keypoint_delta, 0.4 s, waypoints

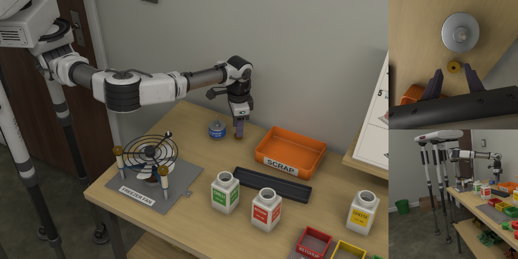R 96 956 1135, 0 100 0, -13 0 99, 43. Base. Camera 998, -3 64 76, 100 5 0

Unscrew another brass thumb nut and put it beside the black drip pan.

R442430472464500505534500495 B500500500
